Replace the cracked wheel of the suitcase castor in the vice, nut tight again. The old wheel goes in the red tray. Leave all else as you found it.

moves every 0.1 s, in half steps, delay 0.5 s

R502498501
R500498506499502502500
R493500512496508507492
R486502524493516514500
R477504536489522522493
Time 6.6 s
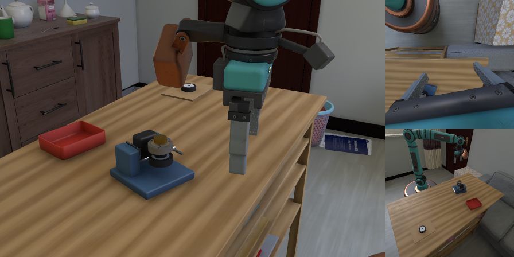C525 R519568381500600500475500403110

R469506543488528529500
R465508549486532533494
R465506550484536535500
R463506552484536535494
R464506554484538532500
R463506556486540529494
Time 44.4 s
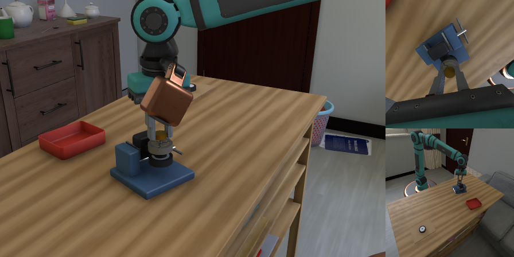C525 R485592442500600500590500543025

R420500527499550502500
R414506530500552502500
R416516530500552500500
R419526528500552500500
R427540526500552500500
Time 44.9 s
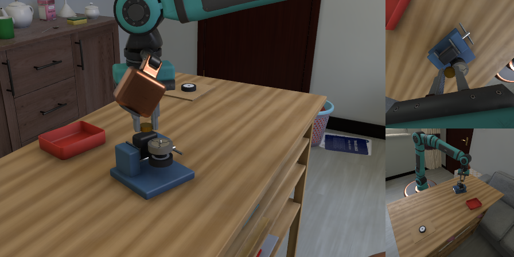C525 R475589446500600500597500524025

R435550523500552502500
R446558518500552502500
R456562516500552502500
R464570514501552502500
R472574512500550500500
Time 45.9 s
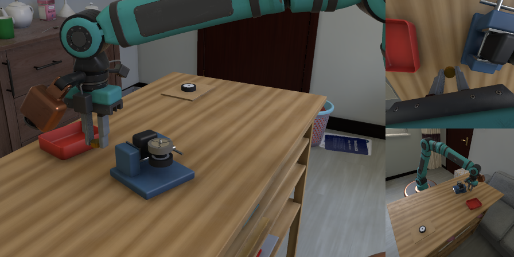C525 R449606454500600500589500455025

hold
hold
hold
hold
R503498500500500500511
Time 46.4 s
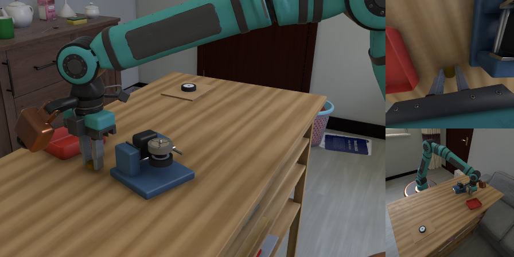C525 R447617455500600500581500441025

hold
hold
hold
R501494502
R501480502500504503500
R503464500500508503504
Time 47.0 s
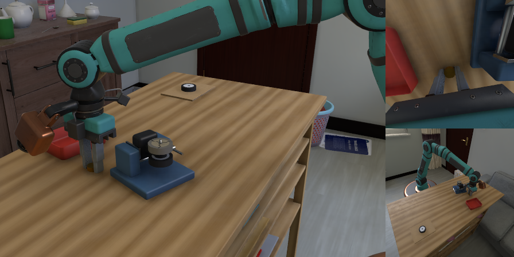C525 R447618455500600500581500441036

R506450498499520506500
R509442496499532508505
R513440494497542512500
R519440494498546515504
R523444494497550514500
R525446492498550514503
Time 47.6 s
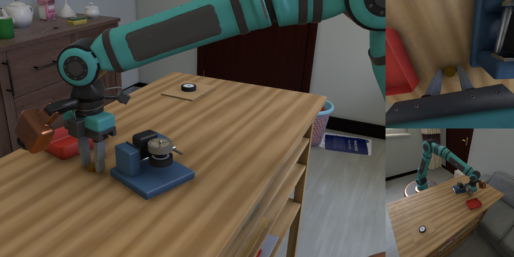C525 R447615455499600500580500439040

R529450491497550515500
R532452489498550515500
R537456487497550516500
R542460486498552516505
R544464486497552516500
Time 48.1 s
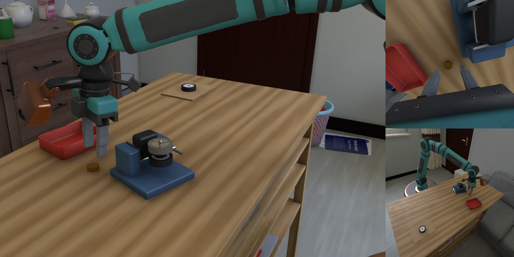C525 R450604454491600500559505419051

R548468485499552514500
R552472483499550514500
R556478483498550514505
R559482482497550514500
R560484483498550514500
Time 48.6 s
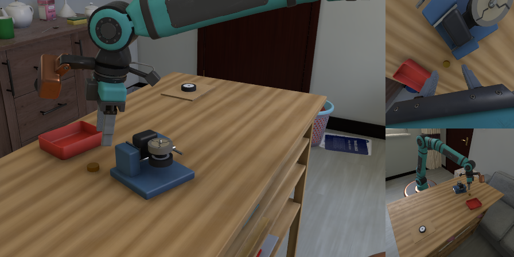C525 R456596451481598503527508404056

R558486484497550515500
R556488484499550515505
R553488487498552516500
R549490486498550514500
R546490487497548514500
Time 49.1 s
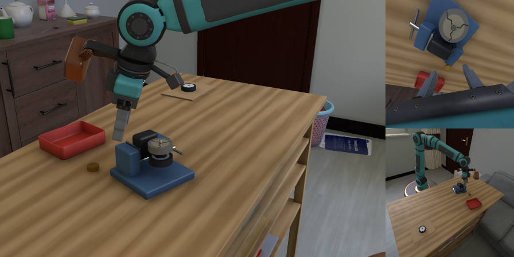C525 R466591448474596509492507401061

R543494488497542512500
R543494489498532510500
R544498487500522506503
R534498490500512503500
hold
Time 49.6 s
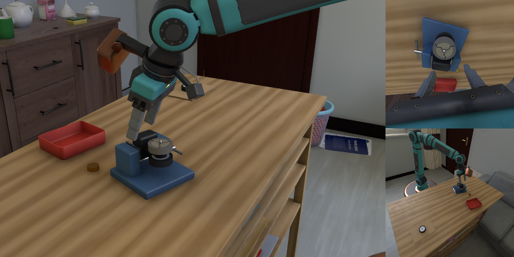C525 R477589445469593518458504409066

hold
hold
hold
hold
hold
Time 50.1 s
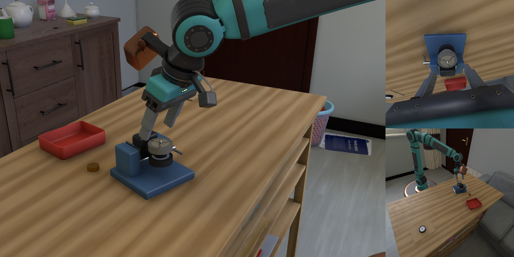C525 R484589443467592523442500418068

R502508501500500500496
R502520501500500500494
R502532501
R503536500
R503532500
R503526500
R502516501
hold
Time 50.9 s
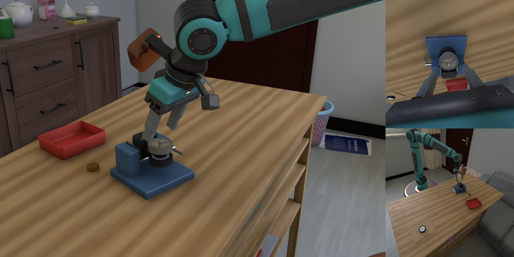C525 R485591443468592523442500419063

hold
R501498498500500500460
R501498498500500500460
R503498500500500500460
R502498501500500500490
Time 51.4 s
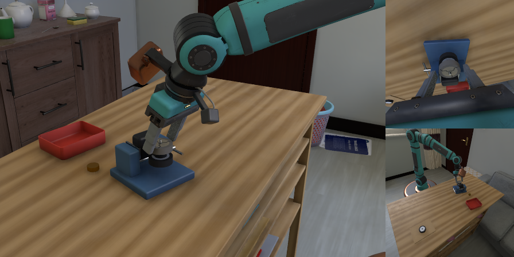C525 R485597443468592523442500419063

R502498501499500502490
R502498501499500502490
hold
hold
hold
hold
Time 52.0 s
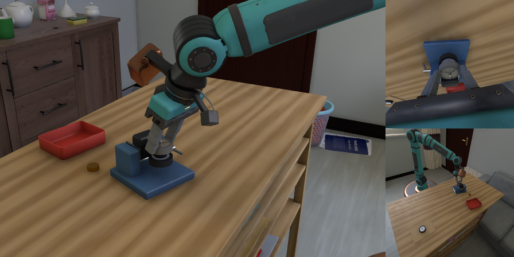C525 R485597443468592523442500419048

R502484501
R502468501
R502454501
R499446502
R483444515502498501500
R462448528502496501500
R434466549502494501500
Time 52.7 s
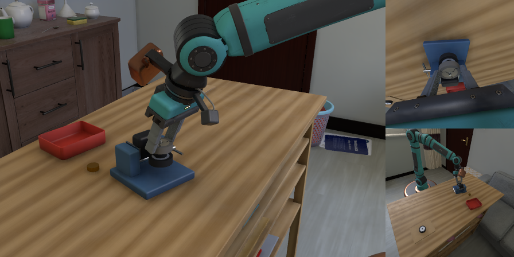C525 R484596443467592523442500419048

R411490567502492501500
R396512577502492501500
R393524582503492503500
R391532582502494504500
R393534581502494504500
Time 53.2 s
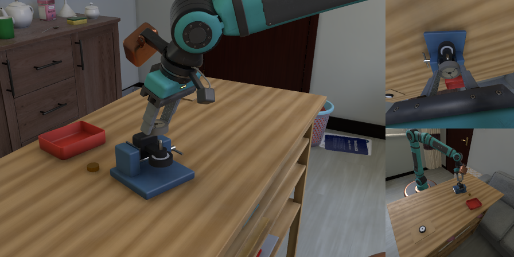C525 R480586446467592523443500418048

R391536582500494503500
R390538581500492503500
R391538582
R393538581503492503500
R399534578503494503500
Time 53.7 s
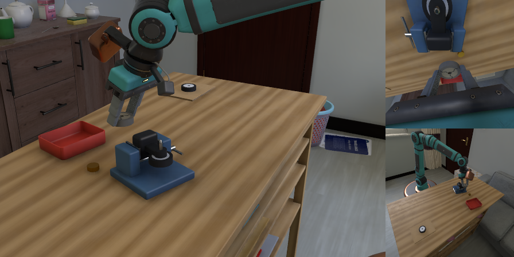C525 R459591462465591522447500415048

R409532570503494503500
R427524557
R446518542500496503500
R467508524
hold
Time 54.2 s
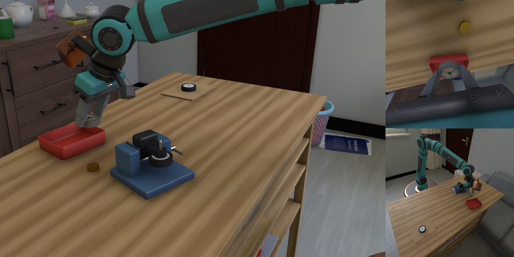C525 R437598477463591520452500412048

hold
hold
hold
R503518500
R504538499
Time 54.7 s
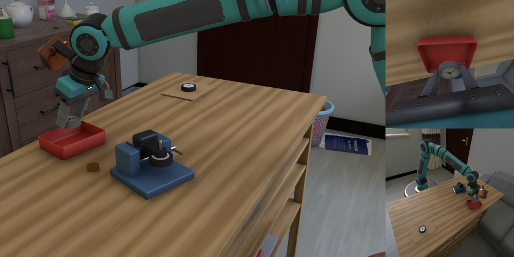C525 R426602485462590520454500411048

R503556497
R503562497
R503554497
R503542497
R501524499
hold
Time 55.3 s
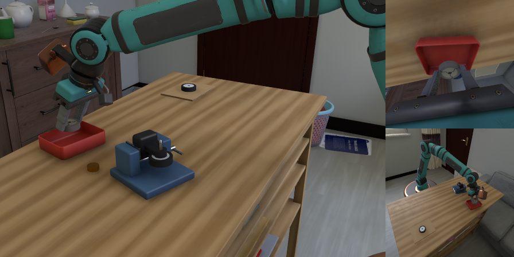C525 R426607485462590520454500411048

hold
hold
R503498500500500500511
hold
hold
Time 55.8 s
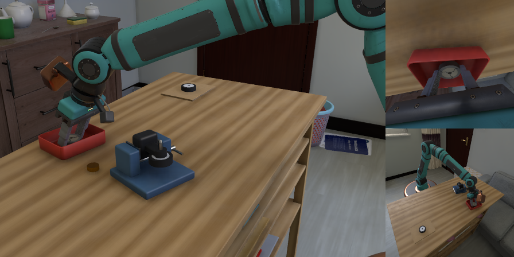C525 R427615485462590520454500411048

hold
R501494499
R500476500
R503456503
R512440516500502500500
R526436536500504500500
R546448567500508500500
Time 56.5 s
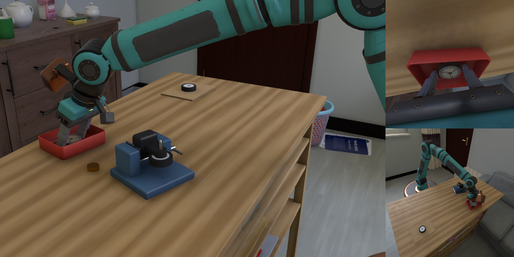C525 R427615485462590520454500411059

R564466597500510500503
R579482616500512500500
R584494626500512500500
R586500628501512499500
R586500628501512499500
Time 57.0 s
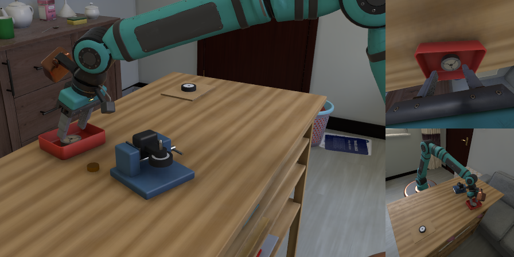C525 R429607488462590520453500412059

R587502628501512499500
R588502628500512500500
R588502628500512500500
R588500627500512500503
R587502626501512498500
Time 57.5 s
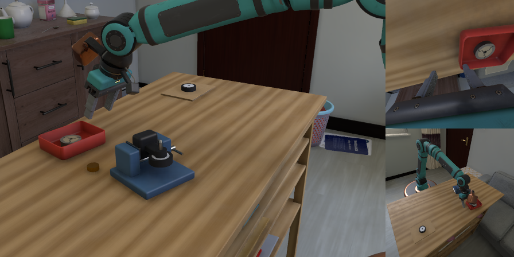C525 R443605510464590523446500416062

R586502628501512498500
R587502628501512498500
R586502627501512498500
R587502628501512498500
R586502627501512498500
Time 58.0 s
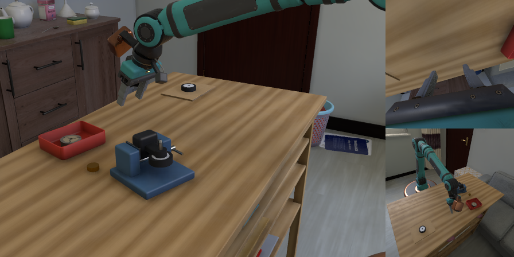C525 R460606536466590525440499420065

R587502627500512500503
R587500625500512500500
R584500621500512500500
R576500612503512499500
R562500590
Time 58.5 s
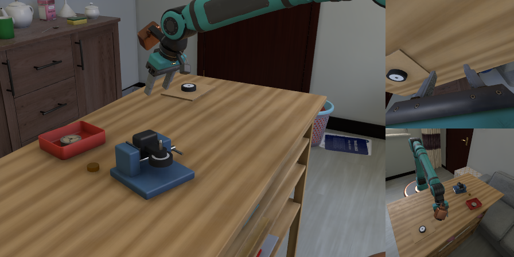C525 R477607561468591528434500425065

R546500566503506499500
R529498540
R517498520500502500500
R508496506500502500500
R503496499
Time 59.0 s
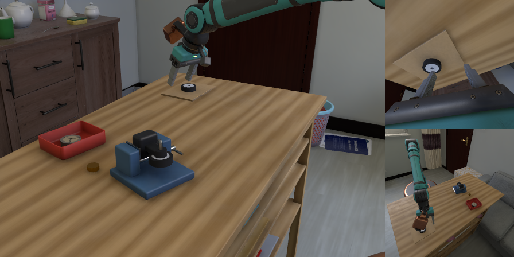C525 R492607585471591530428499431068

hold
hold
hold
hold
hold
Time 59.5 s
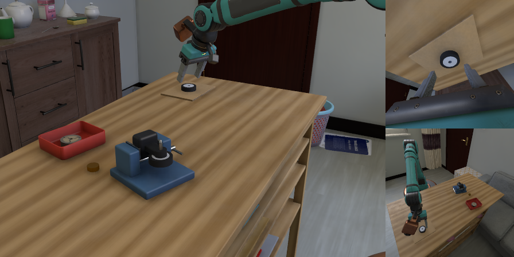C525 R497608592471591531427500432068

R500496496
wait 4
R502506492
R502516487500498500495
R502526487
R501530489
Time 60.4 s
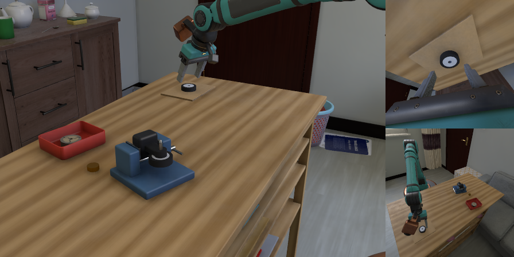C525 R497608592472591531426500432068

R501530494
R502524496
R501516498
hold
R501500498
R501498498500500500460
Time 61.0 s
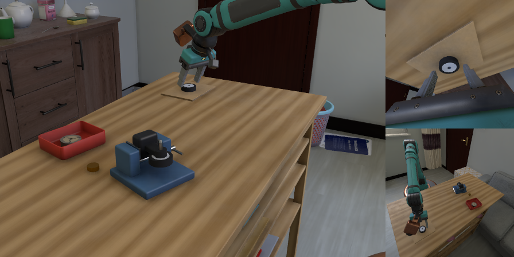C525 R497613590471591530427500432063

R501496498500500500460
R501496498500500500460
R501496498500500500490
R501496498500500500490
R501496498502500501490
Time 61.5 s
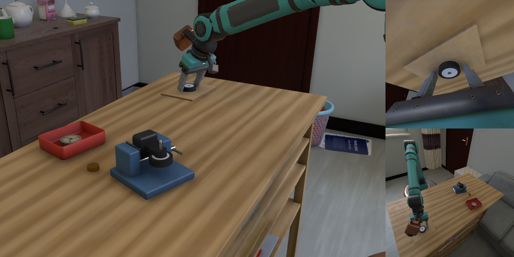C525 R497615590471591530427500432049

hold
hold
R501496498500500500500
hold
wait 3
R501484489
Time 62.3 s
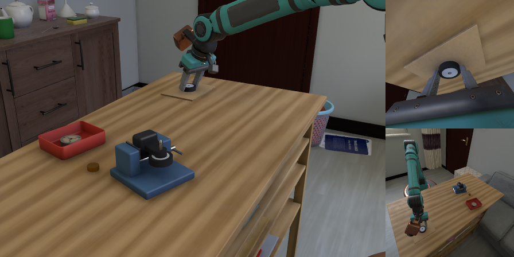C525 R497615590471591531427500432048

R500470478
R499462450500498500500
R496460419
R494464389500496500500
R491466369500494500500
R490468359500494500500
R490472357500494500500
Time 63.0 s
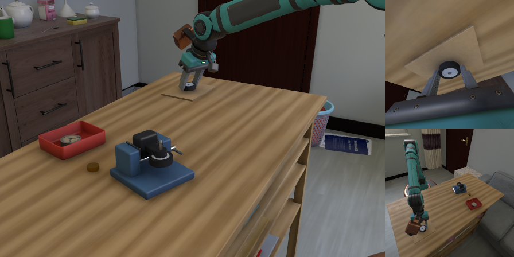C525 R497612587471591530427500432048

R490474354500494500500
R489474353500494500500
R489472352498494499500
R489472353498494499500
R490472353498494499500
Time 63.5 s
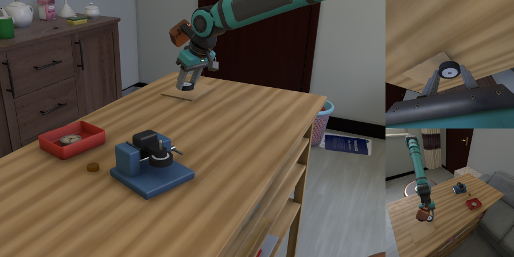C525 R495606564470591530429500429048

R490472355499494502500
R490472354499494502500
R491472354499494502500
R490474353498494499500
R490474354498494499500
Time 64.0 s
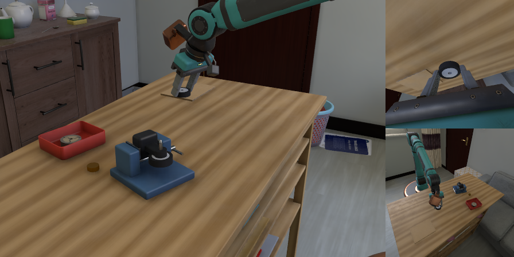C525 R492601536470591529432501427048

R489474353498494499500
R490474355
R491472355499494502500
R489472355499494502500
R490472355499494502500
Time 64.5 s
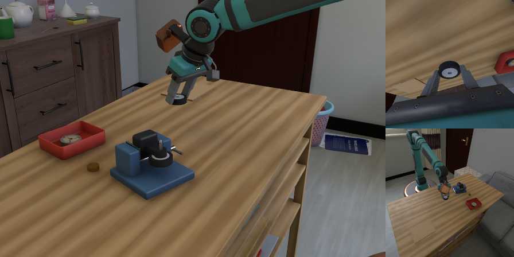C525 R490597507468591528435500424048

R489474354498494499500
R489476355498494499500
R490478355498494499500
R491482363499494502500
R491488374499494502500
